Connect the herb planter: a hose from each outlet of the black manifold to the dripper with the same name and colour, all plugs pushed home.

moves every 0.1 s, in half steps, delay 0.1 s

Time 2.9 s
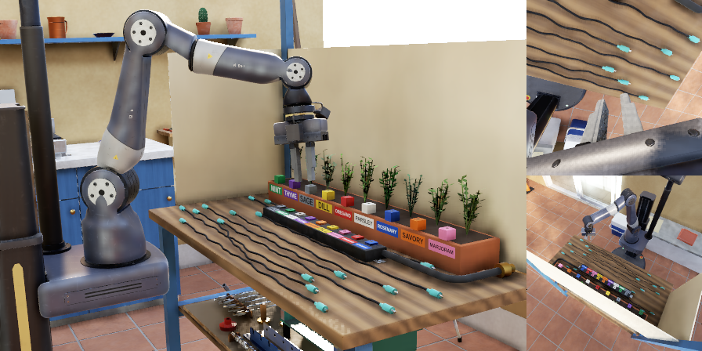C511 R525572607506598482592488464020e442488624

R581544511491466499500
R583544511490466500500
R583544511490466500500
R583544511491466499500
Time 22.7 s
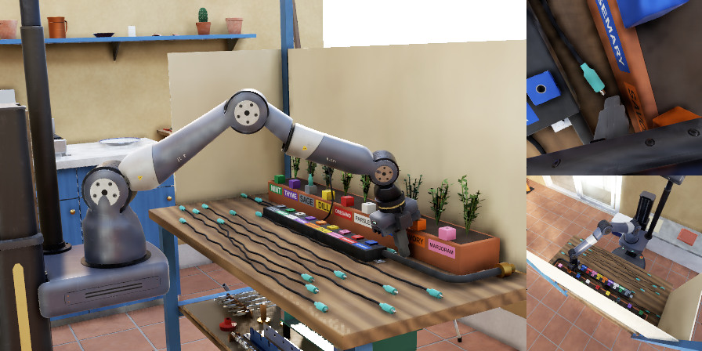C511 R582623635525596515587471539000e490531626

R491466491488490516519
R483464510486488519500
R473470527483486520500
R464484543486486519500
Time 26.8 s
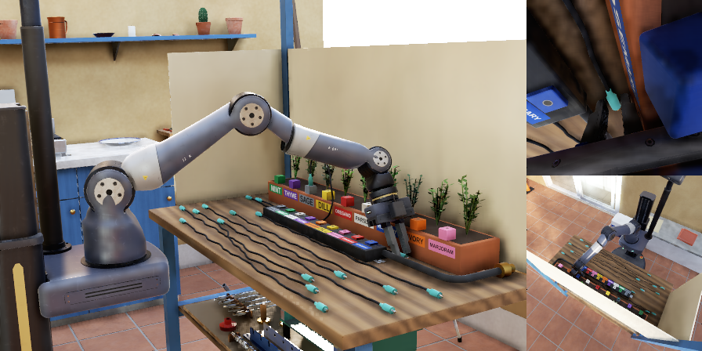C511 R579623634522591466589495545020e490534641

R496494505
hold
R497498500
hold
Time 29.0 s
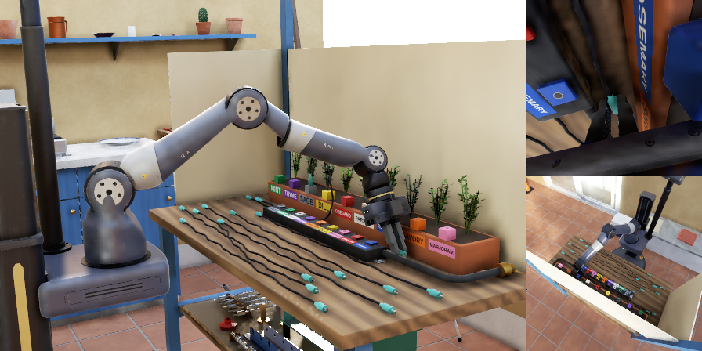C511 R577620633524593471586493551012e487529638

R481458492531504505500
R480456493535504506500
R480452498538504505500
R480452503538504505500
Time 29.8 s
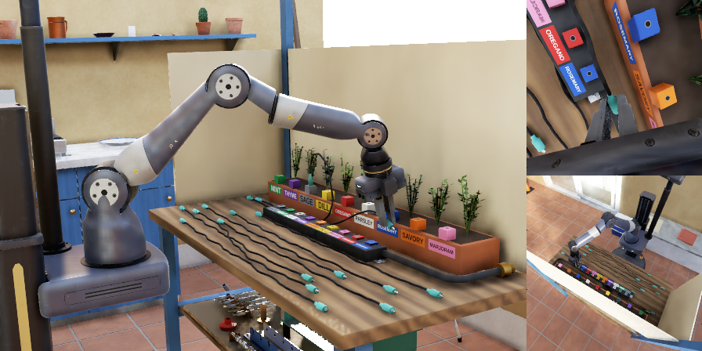C511 R570600635518596522591475534012e480516624

R490456527536512501500
R489456532536514501500
R489460532534514500500
R489460536534516497500
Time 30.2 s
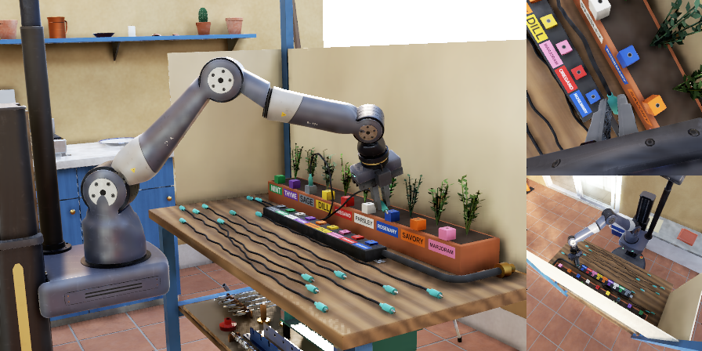C511 R568591642521587544593469517012e476512621

R489462539533518499500
R489462539533520499500
R488466541533520499500
R487468542530522500500
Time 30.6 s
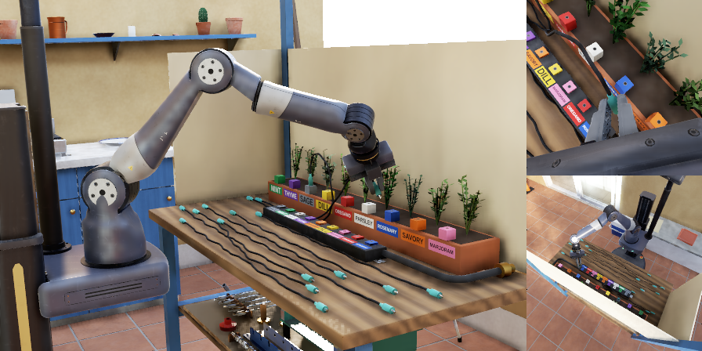C511 R566583651529574561594467495012e471507621

R487470545530524500500
R486474547530524500500
R485478548527524500500
R486480549526526502500
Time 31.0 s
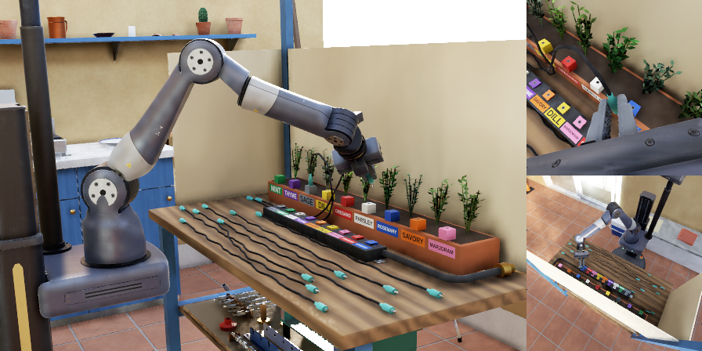C511 R564578661542560569591471470012e465501624

R488488551525528503500
R490498552523528502500
R495510548523528502500
R501522543522530504500
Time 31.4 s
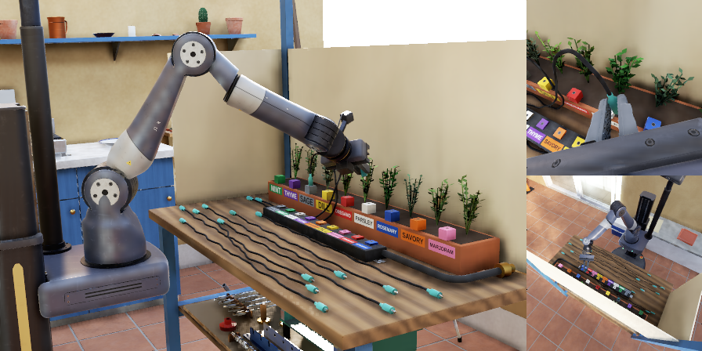C511 R562577672555548568582480447012e461498629

R509532536521530505500
R512536528520530507500
R514536522517528507500
R513534517514524505500
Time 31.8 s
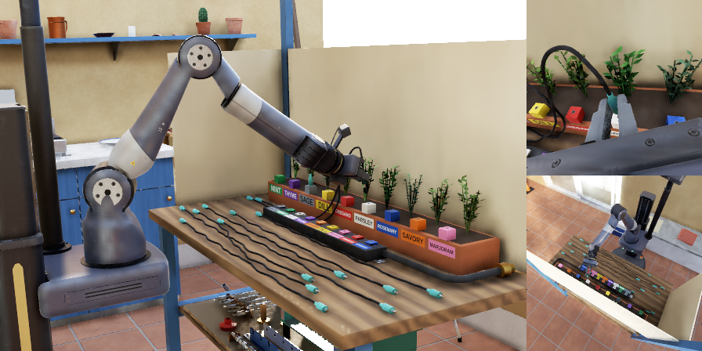C511 R564585679568542560569493427012e465501635

R512526511512518504500
R509522509509514504500
R506516505503508502500
R505510504
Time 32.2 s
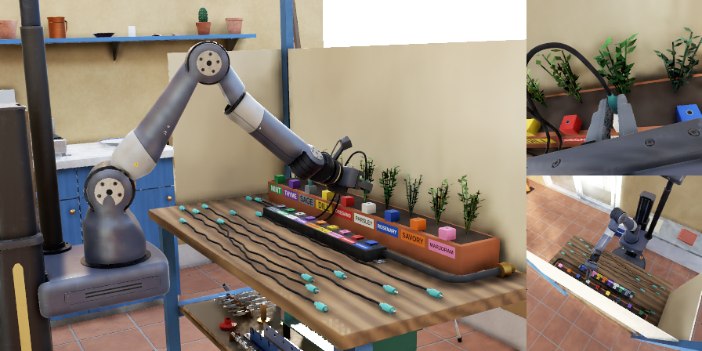C511 R567591681573541555560500420012e468504638

hold
R499500502
hold
R498498499
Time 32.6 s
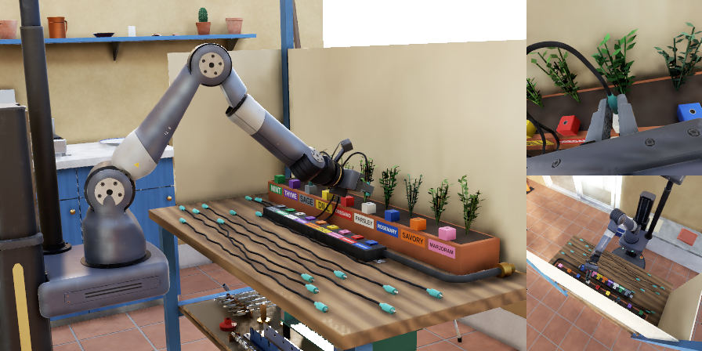C511 R567592682573541555560500420012e468505638

hold
hold
hold
R500496497
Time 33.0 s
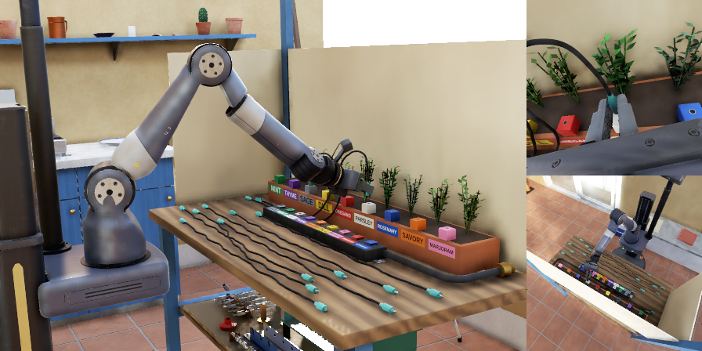C511 R567592681573541555560500420012e468505638

hold
R498498499
hold
hold
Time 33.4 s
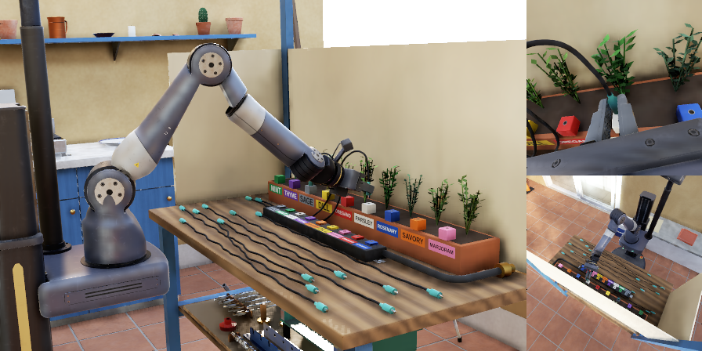C511 R567591681573541555560500420012e468505638

hold
R498506499501500498500
R498514499504500495500
R498518499
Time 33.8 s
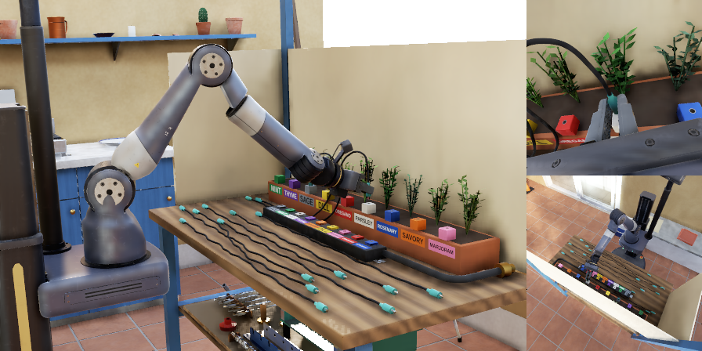C511 R567593681573539556560500420012e470506638

R498518499
R498518499497500500500
R498522499496500502500
R497532498495500506500
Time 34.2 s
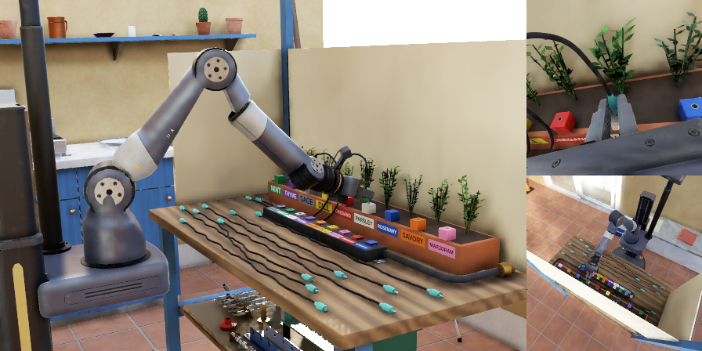C511 R567595681574538556561499420012e471508638

R497544498495500511500
R500548497
R498554499492502511500
R498554499
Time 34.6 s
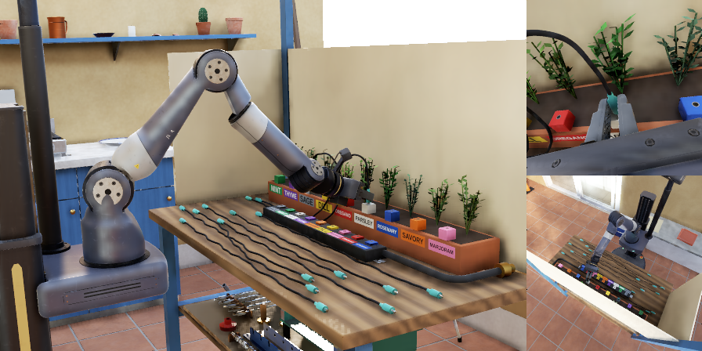C511 R567598681574538556561499421012e473509639

R497542498
R497528498494500508500
R497512498496500505500
R497502498498500503500
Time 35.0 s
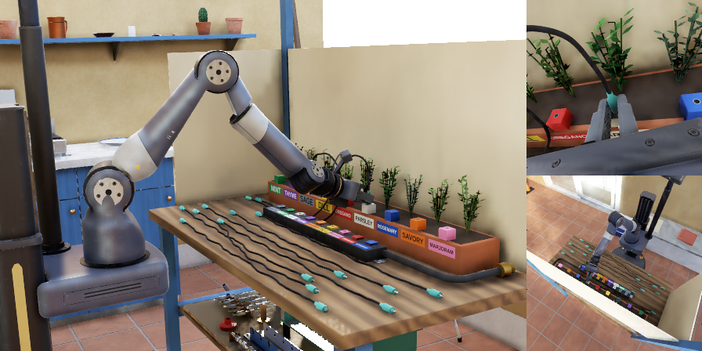C511 R567598681574538556561499421012e473509638

R498496499
R498494499499500502500
hold
hold
R498498499
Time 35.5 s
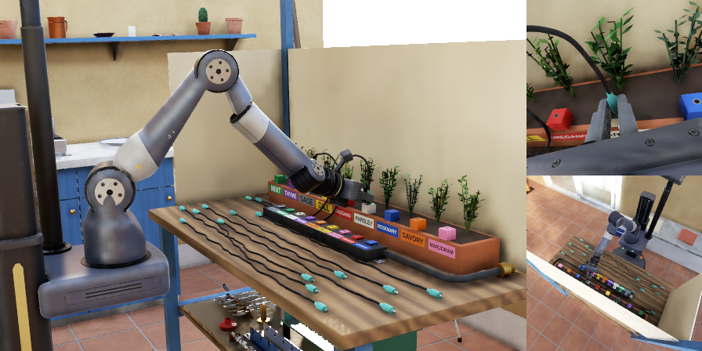C511 R567598681573540556561499421012e472508638

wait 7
R498498499500500500510
R498498499500500500508
hold
hold
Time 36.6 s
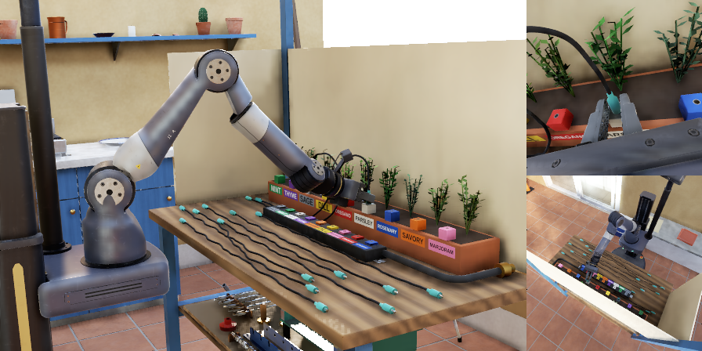C511 R567598681573540556561499421020e472508638

R495498496500500500503
R485490489
R476480482
R463470473506500505500
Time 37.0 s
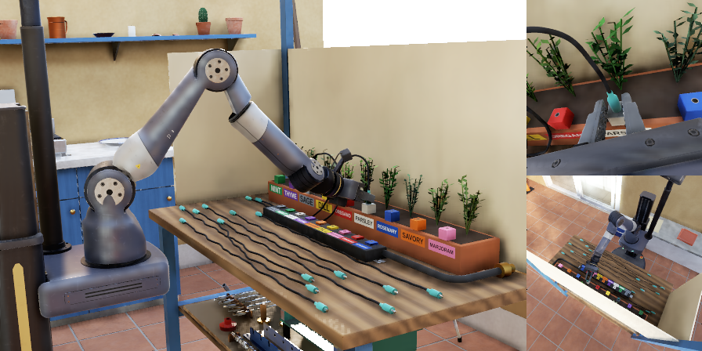C511 R566596680573540556561499421023e470506637

R455464467516500512500
R449460465521498518500
R445458467525498523500
R442452478527498524500
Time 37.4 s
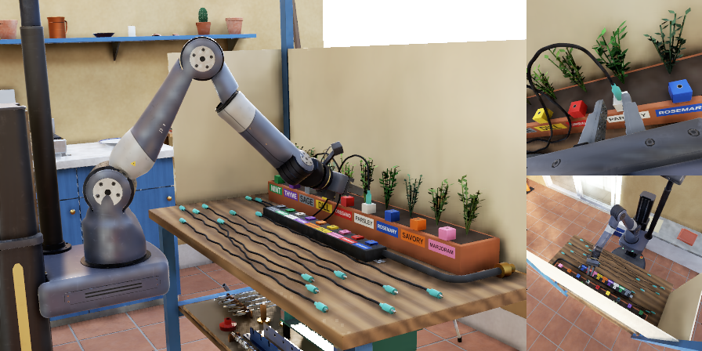C511 R556588673569540561560515422023e461498631

R440448494526498526500
R447448516524498528500
R453450538524498528500
R458456554523498529500
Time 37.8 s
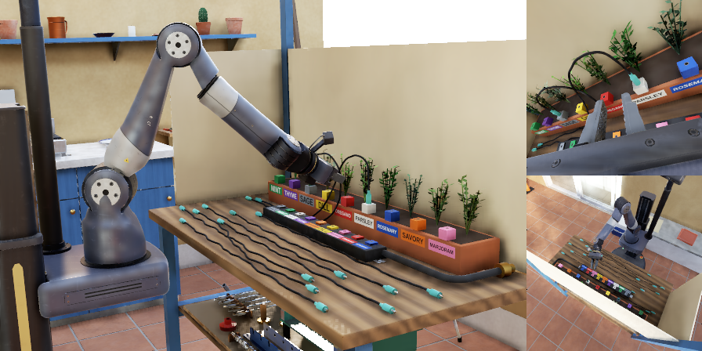C511 R544577674560540569555542428023e449491629

R464460560522500531500
R467464565521500532500
R467470570520500534500
R469474574518500533500
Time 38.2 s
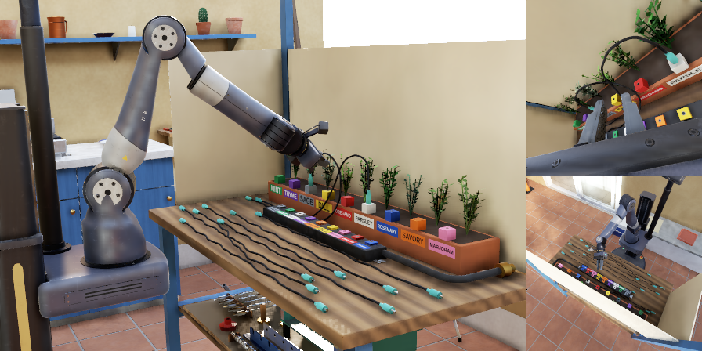C511 R535569688550542576542565437023e443489633

R469478574518500533500
R468482575517500535500
R468486578514502535500
R468490578511502535500
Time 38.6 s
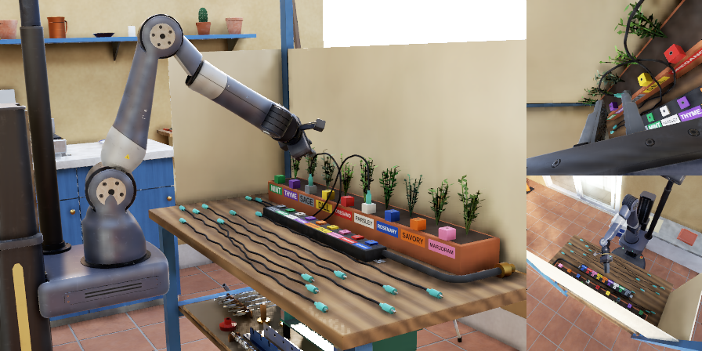C511 R528565705539544581523581446023e441488637

R469494577510502537500
R468498578510504537500
R468500578510504537500
R468504578507504537500
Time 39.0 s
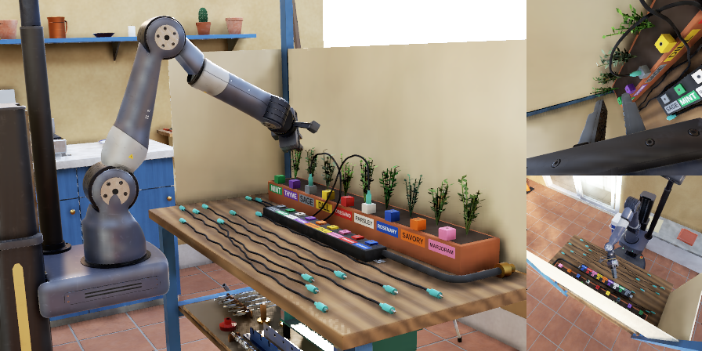C511 R521564722528547584498587452023e442490643

R468506578505506538500
R465508579505506538500
R465512579503506537500
R467516580502508538500
